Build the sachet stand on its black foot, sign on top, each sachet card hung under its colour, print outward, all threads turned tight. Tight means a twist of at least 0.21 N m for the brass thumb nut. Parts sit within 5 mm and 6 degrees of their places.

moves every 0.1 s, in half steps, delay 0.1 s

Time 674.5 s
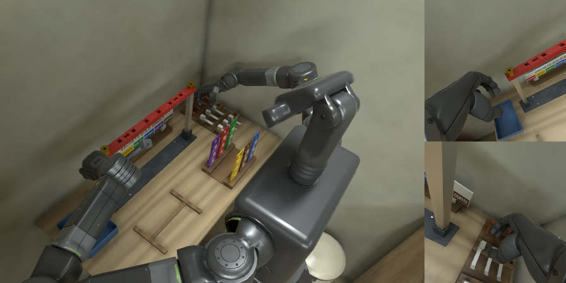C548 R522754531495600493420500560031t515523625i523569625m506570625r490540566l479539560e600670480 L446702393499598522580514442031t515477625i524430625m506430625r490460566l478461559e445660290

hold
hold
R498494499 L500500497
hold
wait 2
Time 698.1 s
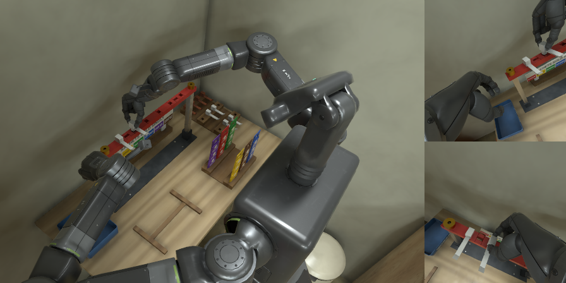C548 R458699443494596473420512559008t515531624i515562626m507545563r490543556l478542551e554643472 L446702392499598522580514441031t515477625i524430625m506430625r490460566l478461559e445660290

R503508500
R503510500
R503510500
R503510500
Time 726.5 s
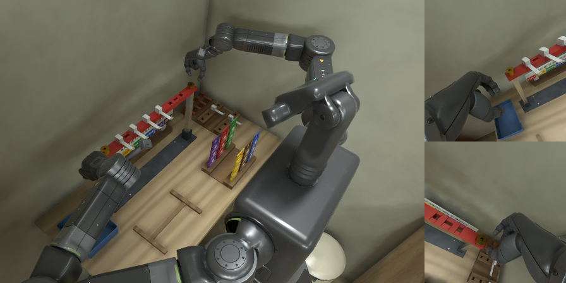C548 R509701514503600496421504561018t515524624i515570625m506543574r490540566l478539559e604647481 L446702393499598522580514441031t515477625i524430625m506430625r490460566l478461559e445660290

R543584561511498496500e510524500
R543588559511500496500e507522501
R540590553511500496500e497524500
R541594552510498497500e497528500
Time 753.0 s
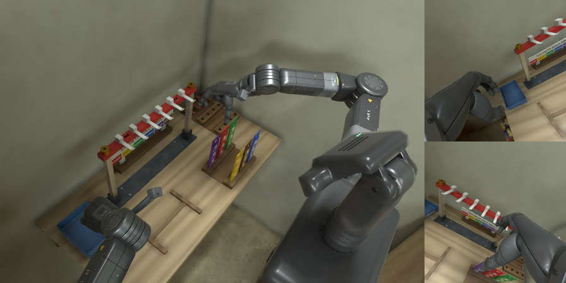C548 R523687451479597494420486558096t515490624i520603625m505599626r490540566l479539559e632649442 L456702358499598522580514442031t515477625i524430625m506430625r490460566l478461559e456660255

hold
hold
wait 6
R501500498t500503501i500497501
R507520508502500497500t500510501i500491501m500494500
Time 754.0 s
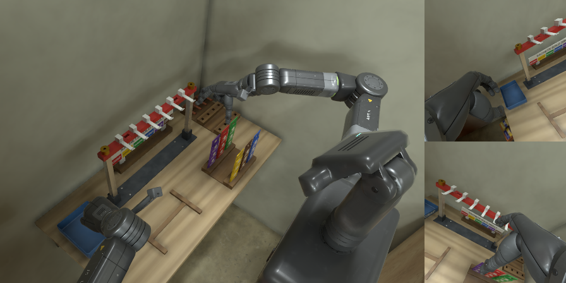C548 R523687451478597494420486558096t515489623i524606624m506606626r490540566l479539559e632649442 L456702358499598522580514442031t515477625i524430625m506430625r490460566l478461559e456660255

R514544518505502497500t500515501i500486501m500489500
R519568530508502493500t500513500i500487500m500489500
R521580535509502492500t500510500i500489500m500489500
R524588537510502490500t500511500i500488500m500488500
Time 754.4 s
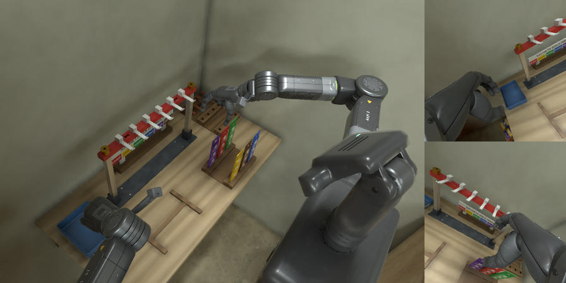C548 R527700457483599498420487558072t515504624i524589625m506594626r490540566l479539559e634652441 L456702358499598522580514442031t515477625i524430625m506430625r490460566l478461559e456660255

R524590537510504490500t500515500i500488500m500488500
R524590537510504490500t500513500i500488500m500488500
R521586535510502490500t500510500i500488500m500488500
R516578525t500509500i500488500m500488500
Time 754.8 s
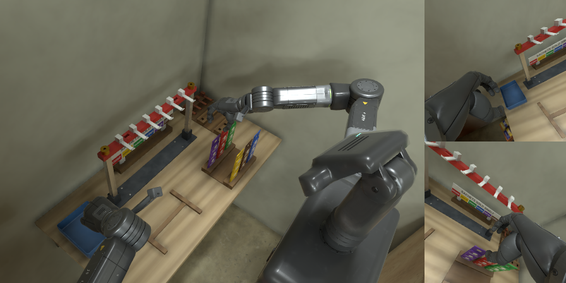C548 R532719465490599505420489559042t515519625i524574625m506579626r490540566l479539559e633655442 L456702358499598522580514442031t515477625i524430625m506430625r490460566l478461559e456660255

R509562512t500509500i500489500m500487500
R505536504t500509500i500494500m500489500
Rt500503500i500496500m500494500
Rm500499500
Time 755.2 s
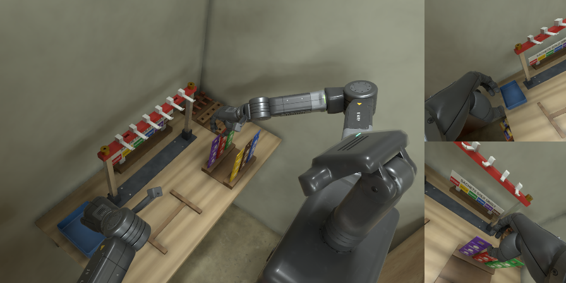C548 R533727467491599506420489559021t515529625i524564626m506565626r490540566l479539559e632656442 L456702358499598522580514442031t515477625i524430625m506430625r490460566l478461559e456660255

Rt501505499i499496499m500497499r500500499
R500498497t500502500i500499500m500498500r500501500
R501504498501500498500t501504499i500499499m500497499r500500499
R501516498503500500500t500499500i500502500m501500500r500500501e492498504
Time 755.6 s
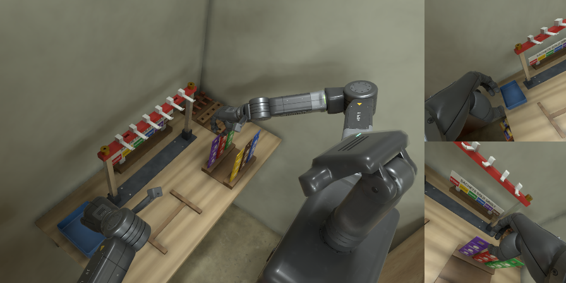C548 R533728467491599506420489559016t515531624i524562625m506563625r490540566l479539559e631656442 L456702358499598522580514442031t515477625i524430625m506430625r490460566l478461559e456660255

R501526498m500501500
R500528497
R500522497
R500510497
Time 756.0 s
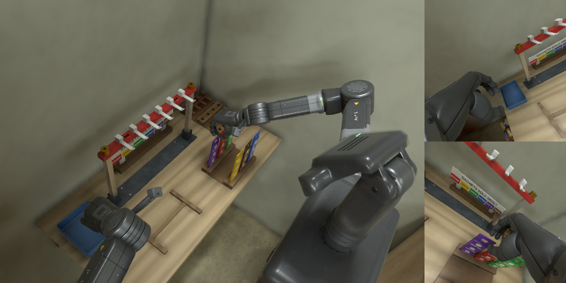C548 R533733467491599507420488559018t515530624i523563625m506564625r490540566l479539559e630657443 L456702358499598522580514442031t515477625i524430625m506430625r490460566l478461559e456660255

hold
hold
Rt500502500i500499500m500497500
Rt500504500i500496500m500495500
Rt500504500
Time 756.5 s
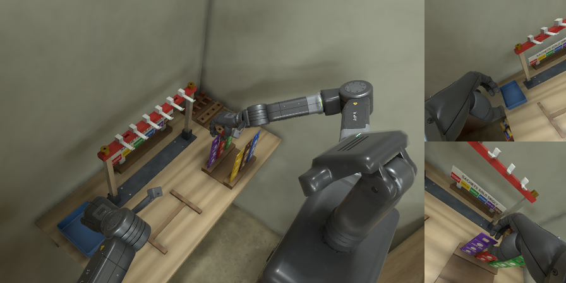C548 R533734467491599507420488559015t515532624i523562625m506561625r490540566l479539559e629657443 L456702358499598522580514442031t515477625i524430625m506430625r490460566l478461559e456660255

Rt500504500i500496500m500495500
Rt500504500i500496500m500495500
Ri500496500m500495500
Rt500504500i500496500m500495500
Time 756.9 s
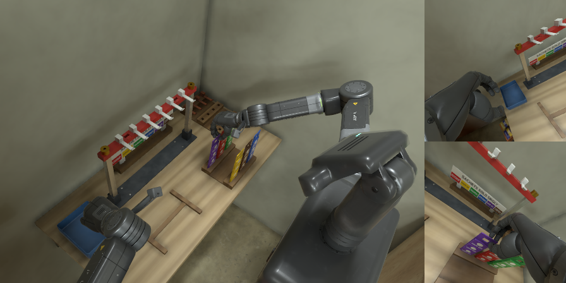C548 R533734467491599507420488559005t515537624i523557625m506555625r490540566l479539559e629657443 L456702358499598522580514442031t515477625i524430625m506430625r490460566l478461559e456660255

Rt500504500i500496500m500495500
Rt500504500i500496500
R501498498t500499500i500496500m500500499
Rt500505498i500499499m500497498r500500499
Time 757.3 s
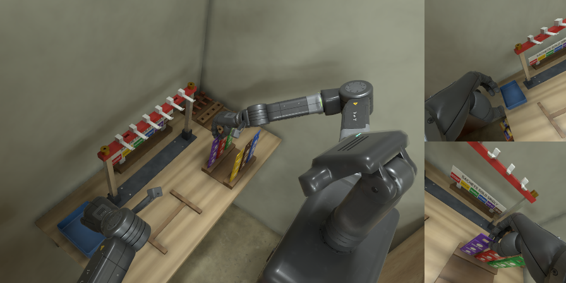C548 R533734467491599507420488559000t515538625i524553626m506553626r490540566l479539559e629657443 L456702358499598522580514442031t515477625i524430625m506430625r490460566l478461559e456660255

Rt501511496i499498498m500494497r500500497l500501498
Rt501516494i499496497m499492496l501500497
Rt501514495r500500497l501501497
R500492497r500500497l501501497
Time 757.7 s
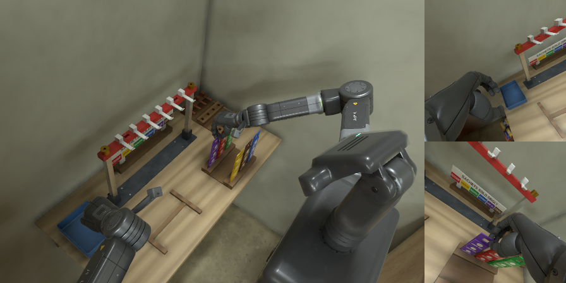C548 R533734467491599507420488559000t515540624i524553624m506553625r490540563l479539557e630657443 L456702358499598522580514442031t515477625i524430625m506430625r490460566l478461559e456660255

R500472497r500500497
R496448499r500500497l500500498
R478428498502500501500r500500497l500500498
R458418498503500502500
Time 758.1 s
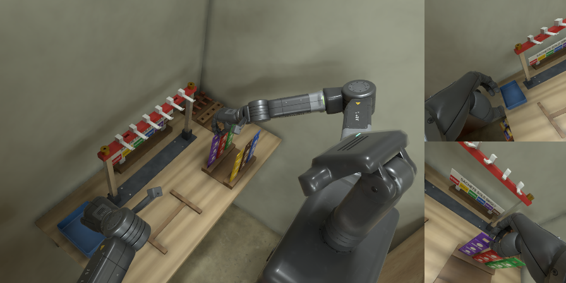C548 R532725467491599508420488559000t515540624i524553624m506552625r490540560l479540554e631655443 L456702358499598522580514442031t515477625i524430625m506430625r490460566l478461559e456660255

R436416498503500505500r500501497l500501498
R420418498503500505500
R412420499505500507500e431472517
R412424502505500507500r499501499l500501499
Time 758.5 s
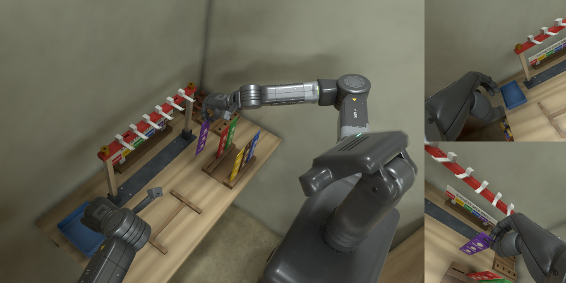C548 R517709468487599510420483558000t515540624i524553624m506552625r490541557l479541552e621652446 L456702358499598522580514442031t515477625i524430625m506430625r490460566l478461559e456660255

R421442509503502505500
R434466516
R462482513502500501500r500501499
hold
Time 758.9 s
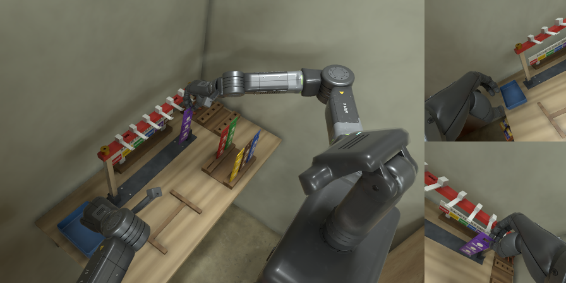C548 R503701471485598512421481558000t515540624i524553624m506552625r490542557l478542551e609648448 L455703358499598522580514442031t515477625i524430625m506430625r490460566l478461559e456659255

hold
hold
R501498498
R496500502502496501500t501510496i499496499m500494497r500501499e497512500 Le498508499
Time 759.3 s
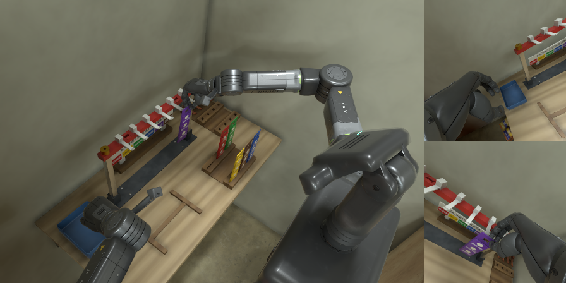C548 R503701471485598512421481558000t515540624i524553624m506552625r490542556l478542551e609648448 L456702358499598522580514442031t515477625i524430625m506430625r490460566l478461559e456659255

R488500506502492501500t501508497i499497499
R484500510502490501500t501507498m500495498
R480496512t500506498i499497499m500496498
R481504511499500502500r500500501
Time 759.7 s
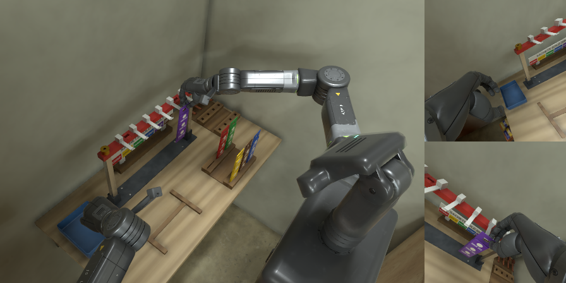C548 R500701473484598512418480554000t515539624i523554625m506552625r490543556l478542551e607650448 L456702358499598522580514442031t515477625i524430625m506430625r490460566l478461559e456660255

R481506511500504500500t500506498i499498499
R483506512500506500500m500497499l500500501
R482506514502508501500r500500501
R485502509t500505499l501499501
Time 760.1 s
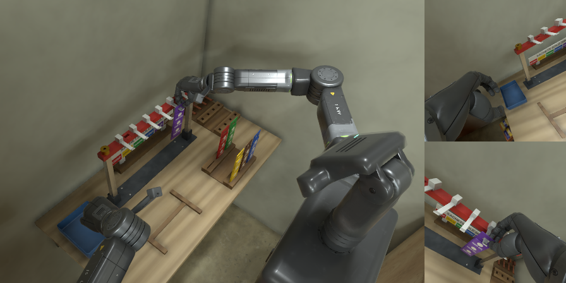C548 R496703476484598512420480557000t515539624i523554625m507552626r490543557l478542552e602651448 L456702358499598522580514442031t515477625i524430625m506430625r490460566l478461559e456660255

R493500502500504500500i500498500r500499501
R498498499l501499501
hold
hold
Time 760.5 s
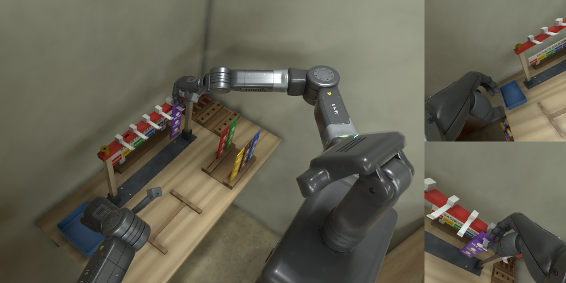C548 R495703477484598513421480558000t515539624i523554625m507552626r490542558l479541553e600651448 L456702358499598522580514442031t515477625i524430625m506430625r490460566l478461559e456660255

R503496500500494500500
R503496500499490502500
R503496500499486502500
R501496498499486502500
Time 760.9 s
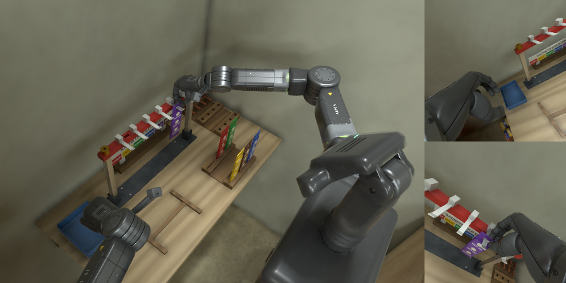C548 R495703477483598511418480554000t515539624i523554625m507552626r490542558l479541553e601651448 L456702358499598522580514442031t515477625i524430625m506430625r490460566l478461559e456660255

hold
hold
R501498498
hold
